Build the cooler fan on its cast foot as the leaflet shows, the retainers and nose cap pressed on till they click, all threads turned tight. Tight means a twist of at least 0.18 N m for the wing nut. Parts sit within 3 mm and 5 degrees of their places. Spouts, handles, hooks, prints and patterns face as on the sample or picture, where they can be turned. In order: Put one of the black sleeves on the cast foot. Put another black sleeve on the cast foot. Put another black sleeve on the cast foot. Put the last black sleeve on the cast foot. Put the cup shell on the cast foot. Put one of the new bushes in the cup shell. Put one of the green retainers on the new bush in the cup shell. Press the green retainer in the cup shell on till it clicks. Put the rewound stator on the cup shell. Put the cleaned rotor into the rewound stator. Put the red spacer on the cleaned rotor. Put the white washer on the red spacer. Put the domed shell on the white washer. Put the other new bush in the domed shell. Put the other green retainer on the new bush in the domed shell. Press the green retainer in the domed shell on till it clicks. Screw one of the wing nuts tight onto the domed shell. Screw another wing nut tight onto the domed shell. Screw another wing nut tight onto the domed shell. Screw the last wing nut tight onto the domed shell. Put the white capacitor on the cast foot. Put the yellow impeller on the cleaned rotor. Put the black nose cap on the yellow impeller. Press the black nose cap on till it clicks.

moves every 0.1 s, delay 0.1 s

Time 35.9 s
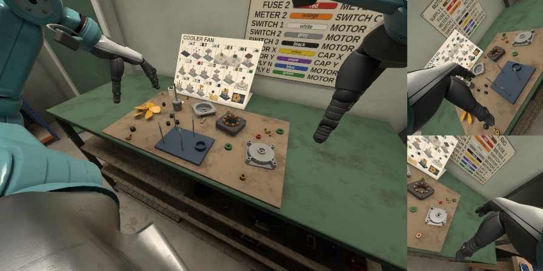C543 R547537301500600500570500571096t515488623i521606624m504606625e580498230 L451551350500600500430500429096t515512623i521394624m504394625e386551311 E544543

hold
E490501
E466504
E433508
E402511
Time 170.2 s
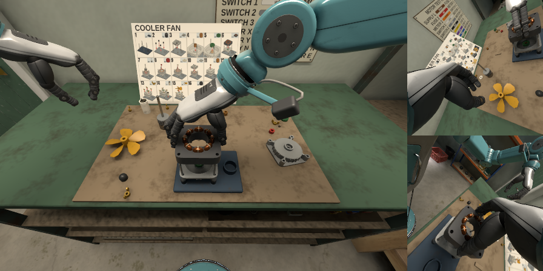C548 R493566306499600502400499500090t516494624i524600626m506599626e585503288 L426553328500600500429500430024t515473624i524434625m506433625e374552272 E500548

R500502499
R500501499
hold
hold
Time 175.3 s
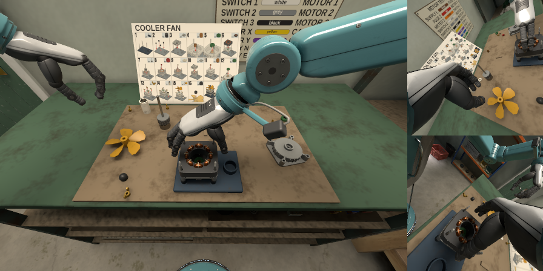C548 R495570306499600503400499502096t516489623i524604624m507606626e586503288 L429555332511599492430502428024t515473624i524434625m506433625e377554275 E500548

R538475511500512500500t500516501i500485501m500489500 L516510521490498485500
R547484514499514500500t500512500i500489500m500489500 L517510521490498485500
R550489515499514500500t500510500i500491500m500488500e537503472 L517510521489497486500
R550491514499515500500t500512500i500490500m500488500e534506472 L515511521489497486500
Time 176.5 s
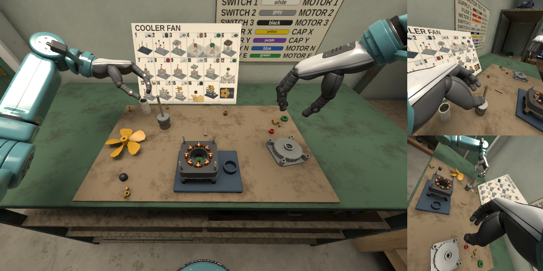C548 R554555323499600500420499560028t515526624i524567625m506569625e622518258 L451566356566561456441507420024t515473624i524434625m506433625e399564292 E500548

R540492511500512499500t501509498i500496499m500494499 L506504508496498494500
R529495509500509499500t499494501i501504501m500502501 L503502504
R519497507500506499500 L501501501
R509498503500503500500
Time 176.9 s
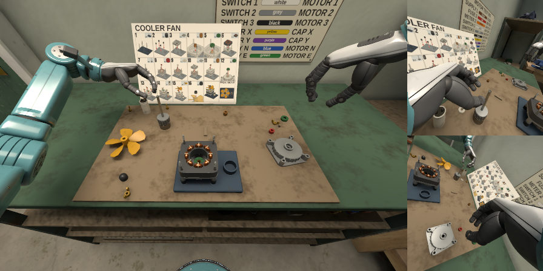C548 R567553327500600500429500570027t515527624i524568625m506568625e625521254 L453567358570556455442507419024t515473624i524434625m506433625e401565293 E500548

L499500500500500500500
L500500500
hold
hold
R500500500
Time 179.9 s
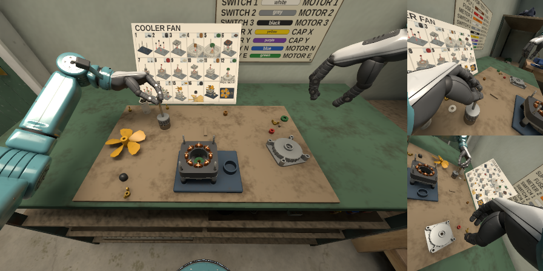C548 R568552328500600500430500571030t515524624i524569626m506569625e625521254 L460572353570556455442507419001t515462624i524445625m506446625e400572289 E500548

hold
hold
L500495500
L500490500
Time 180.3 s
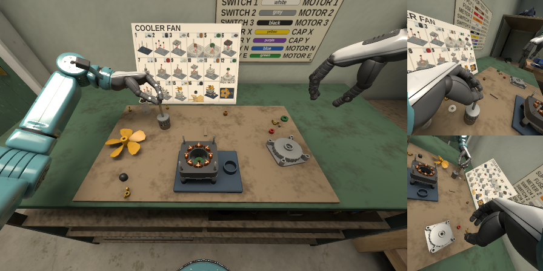C548 R568552328500600500430500571030t515524624i524569626m506569625e625521254 L460571353570556455442507418001t515462624i524446625m506446625e400572289 E500548

L500485500
L500484500
L500479500
L501473498
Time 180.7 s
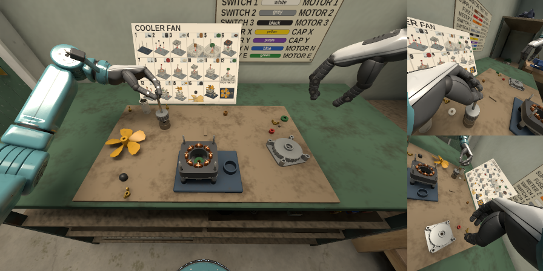C548 R568552328500600500430500571030t515524624i524569626m506569625e625521254 L460565353570556455442507418001t515462624i524446625m506446625e400569291 E500548

L508468489500501501500
L516466478500502502500
L523469467500502502500e490495496
L527473462501502502500
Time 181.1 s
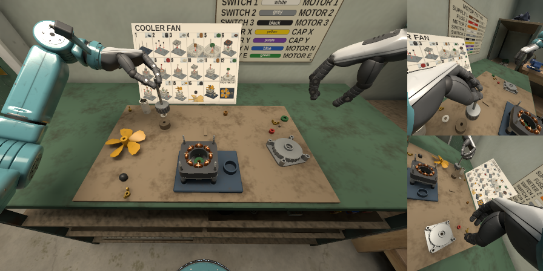C548 R568552327500600500430500571030t515524624i524569626m506569625e625521254 L466552345568558454441506420001t515462624i524446625m506446625e398565291 E500548

L528476460501502503500
L529476460501502503500
L529476460500502503500
L529477459500502503500
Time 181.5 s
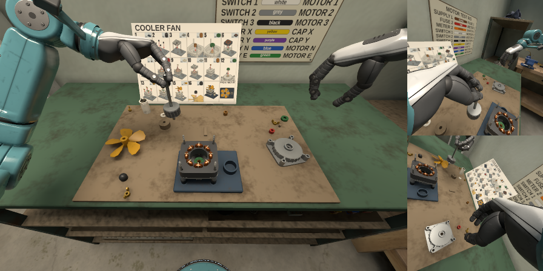C548 R568552327500600500430500571030t515524624i524569626m506569625e625521254 L477542328564562454439504421001t515462624i524446625m506446625e397563291 E500548

L529478459501502503500
L529482460501503503500i498507497m500507497
L526500464
L521520470500502502500
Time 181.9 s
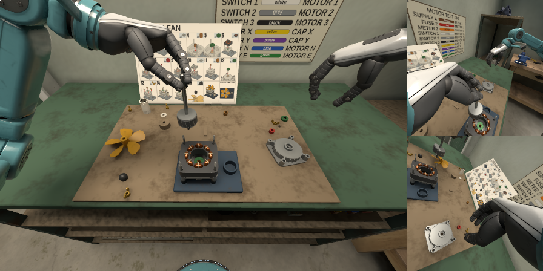C548 R568552327500600500430500571030t515524624i524569626m506569625e625521254 L489537312559565453436503423000t515462624i524446625m506446625e399559294 E500548

L512535482
L505539493
L501533499
L500522500
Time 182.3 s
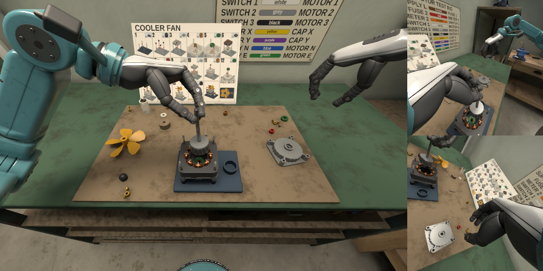C548 R568552327500600500430500571030t515524624i524569626m506569625e625521254 L492551307558566452435501424000t514462624i524447625m507446625e398568289 E500548

L500509501t503485494m499506497
L500503501
hold
hold
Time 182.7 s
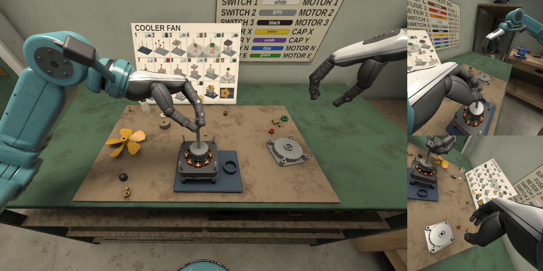C548 R568552327500600500430500571030t515524624i524569626m506569625e625521254 L492554307558566452435502424000t515462624i524446625m506446625e397570288 E500548

hold
hold
hold
L498501502
L496503504
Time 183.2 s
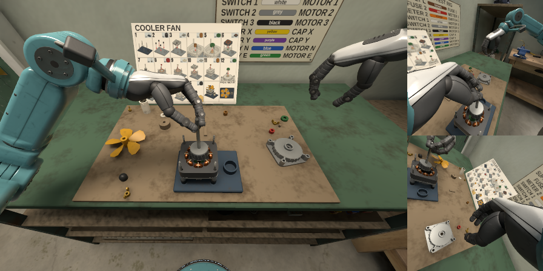C548 R568552327500600500430500571030t515524624i524569626m506569625e625521254 L492554307558566452435502424000t515462624i524446625m506446625e397570288 E500548

L497504503
L499504501
L500504500
L500505500
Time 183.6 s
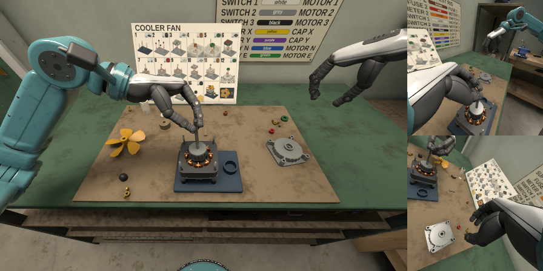C548 R568552327500600500430500571030t515524624i524569626m506569625e625521254 L492556308558566452435502424000t515462624i524446625m506446625e396571287 E500548

L500505500
L500504500
L500502500
hold
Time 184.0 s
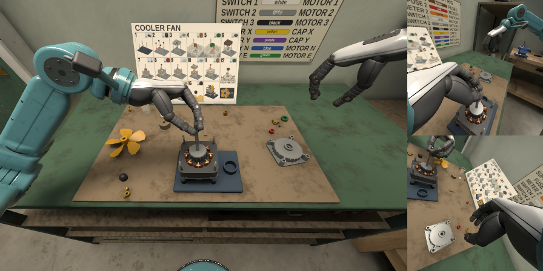C548 R568552327500600500430500571030t515524624i524569626m506569625e625521254 L492558308558566452435502424000t515462624i524446625m506446625e396572286 E500548

hold
hold
L499502500
L499504501
L500506500
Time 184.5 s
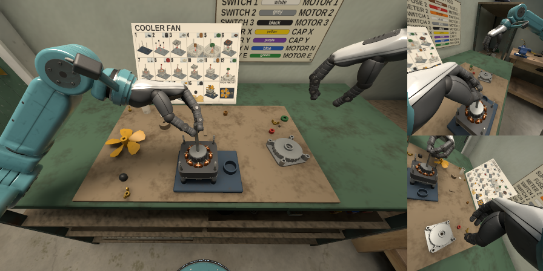C548 R568552327500600500430500571030t515524624i524569626m506569625e625521254 L491559308558566452435502424000t515462624i524446625m506446625e396573286 E500548

L501506499
L501506498
L501507498
L501507497
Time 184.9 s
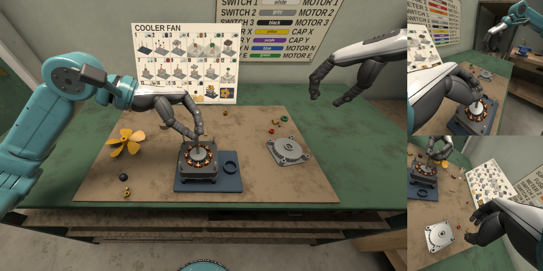C548 R568552327500600500430500571030t515524624i524569626m506569625e625521254 L492562308558566452435502424000t515462624i524446625m506446625e396574285 E500548

L501506497
hold
hold
hold
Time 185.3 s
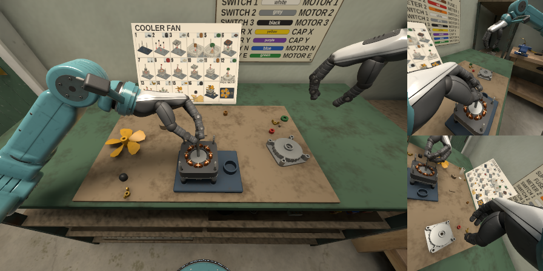C548 R568552327500600500430500571030t515524624i524569626m506569625e625521254 L492564307558566452435502424000t515462624i524446625m506446625e395575284 E500548

L501501500t502492498i499504499m500503499
Lt499500500i500501500m500501500
Lt500501500i500499500m500499500
Lt500501500i500498500m500498500
Lt500501500i500498500m500497500
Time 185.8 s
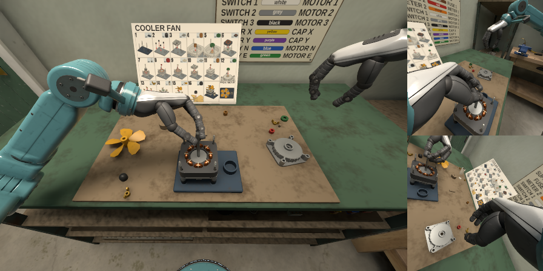C548 R568552327500600500430500571030t515524624i524569626m506569625e625521254 L492564307558566452435502424005t515464624i524444625m506445625e396576284 E500548

L500500500t500502499i500497499m500497500
Lt500509500i500491500m500490500
Li500491500
Lt500506500m500493500
Li500497500
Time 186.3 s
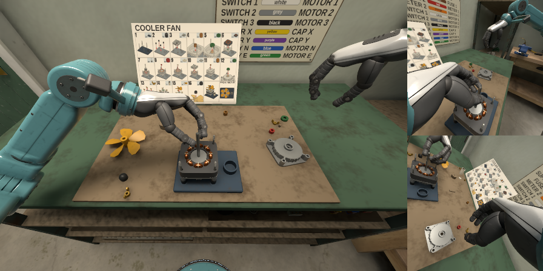C548 R568552327500600500430500571030t515524624i524569626m506569625e625521254 L492564307558566452435502424021t515472624i524436625m506436625e396576284 E500548

hold
hold
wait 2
R498508504500498500500 L500492500
R495517510500494500500 L499483500t500504500i500496500m500496500
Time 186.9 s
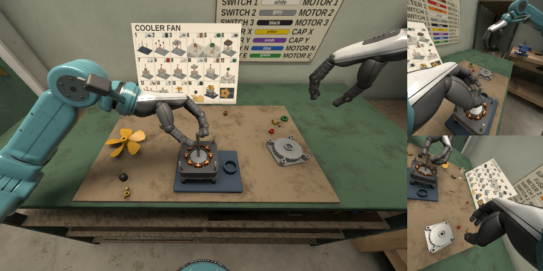C548 R568553328500600500429500570030t515524624i524569626m506569625e625521255 L492563307558566452435502424023t515472624i524434625m506434625e396575285 E500548

R492529517500490500500 L493474502502500502500t500506500i500494500m500494500
R490539522500486500500 L484471505504500505500
R488545525500484499500e488505528 L470479509507501508500
R487547526500483500500e484508534 L459491513510502511500
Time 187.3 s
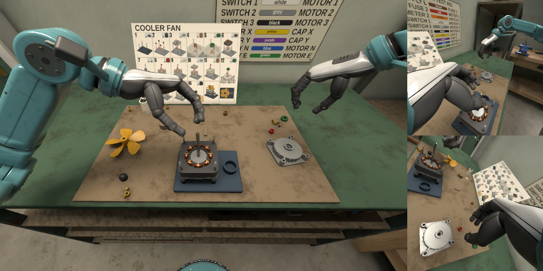C548 R564568336500600500417500556030t515524624i524569626m506569625e621523264 L486553309554572455435502424035t515478624i524428625m506428625e394567288 E500548

R487546526500484500500e482510534 L452497515512502513500
R489542523501485500500 L451498515513502514500
R492531517501489500500 L452498514512502514500
R494520511501493500500 L452498514512501514500
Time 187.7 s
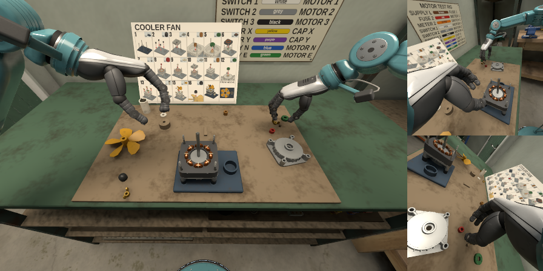C548 R559584345500600499407500538030t515524624i524569626m506569625e614528276 L465552315537587468432502426035t515478624i524428625m506428625e385559283 E500548

R497509506 L452499514512501514500
R499503502500499500500 L452499515512502514500
L452499514512502514500
L453499514512502514500e485487484
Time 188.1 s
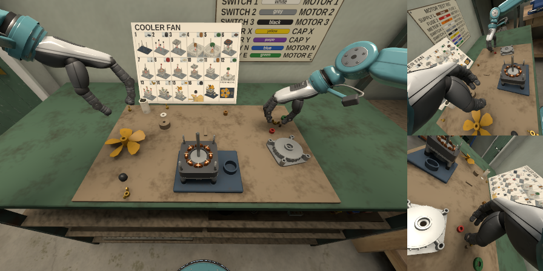C548 R559587347500600500406500535030t515524624i524569626m506569625e613529278 L444552322519597484430501428035t515478624i524428625m506428625e379554278 E500548

L456499513512501513500
L462500511510501512500
L472501508507501509500
L481500506505501506500
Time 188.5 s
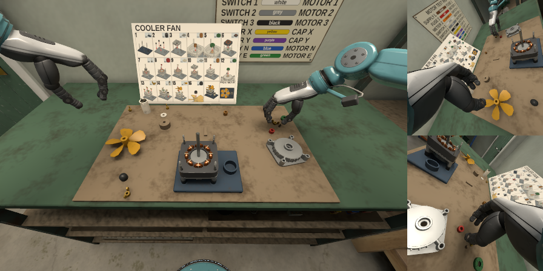C548 R559587347500600500406500535030t515524624i524569626m506569625e613529279 L428552328503600497429500430035t515478624i524428625m506428625e374551272 E500548

L491500503
L497500501
hold
hold
R499506498
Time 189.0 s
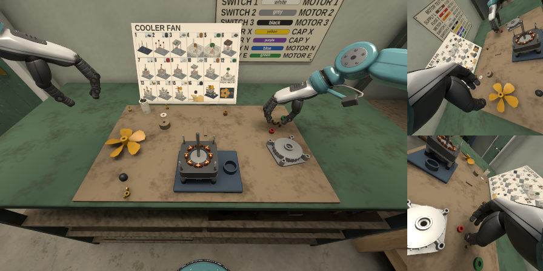C548 R559587347500600500406500535030t515524624i524569626m506569625e613529278 L425552328500600500429500430035t515478624i524428625m506428625e373551271 E500548

R498512496
R497518494500499500500
R497518494
R498516496
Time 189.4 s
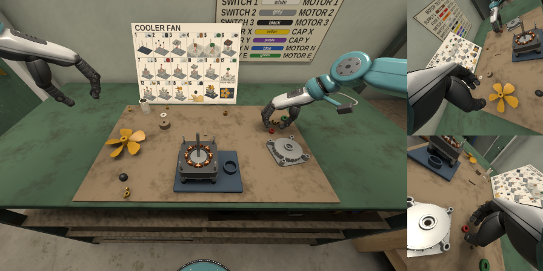C548 R558593345500600500406500534030t515524624i524569626m506569625e614532278 L425552328500600500429500430035t515478624i524428625m506428625e373551271 E500548

R499512498
R500506499
hold
R500500500
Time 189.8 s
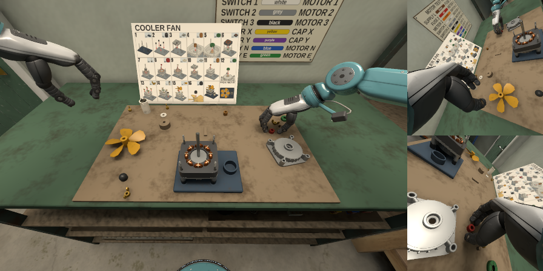C548 R557597344500600500406500534030t515524624i524569626m506569625e614533278 L425552328500600500429500430035t515478624i524428625m506428625e373551271 E500548

Rt500503500i500496500m500497500
Rt500505500i500494500m500495500
Ri500494500m500495500
Rt500504500i500494500m500495500
Rt500504500i500494500m500495500
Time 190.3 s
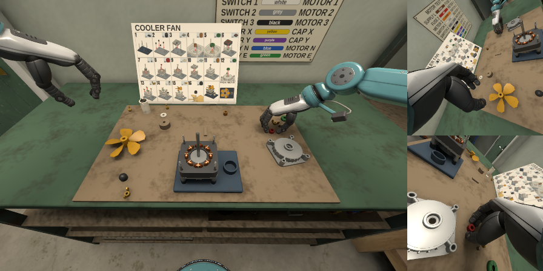C548 R557597345500600500406500534021t515528624i524563626m506564625e614533278 L425552328500600500429500430035t515478624i524428625m506428625e373551271 E500548

Ri500494500m500495500
Rt500504500i499493500m500495500
Rt500499500i499498499m500495500
Rm500495500
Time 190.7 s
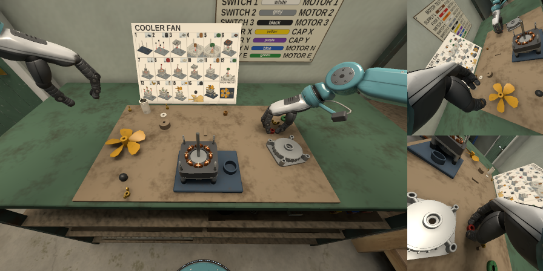C548 R557596345500600500406500534012t515531625i524557626m506558626e614533278 L425552328500600500429500430035t515478624i524428625m506428625e373551271 E500548

Rt501503499i500496499m500499499
Rt501509498i500494499m500499499
hold
Rt500509498m500498499
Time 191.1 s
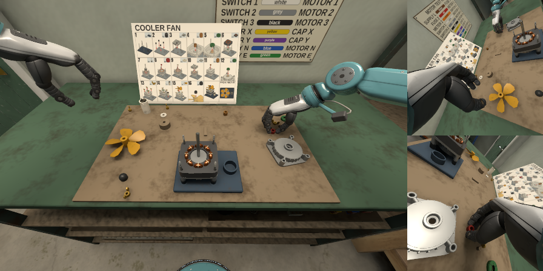C548 R557597345500600500406500534011t515531624i525556626m506557625e614533278 L425552328500600500429500430035t515478624i524428625m506428625e373551271 E500548

hold
Ri498495498m500497498
Rt501508498
hold
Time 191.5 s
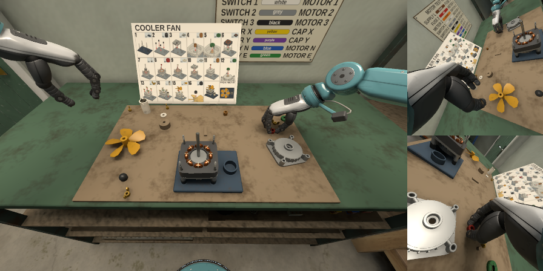C548 R557597345500600500406500534010t515532624i524555626m507557625e614533278 L425552328500600500429500430035t515478624i524428625m506428625e373551271 E500548

hold
R500492500
R498483499
R492472495e500486497
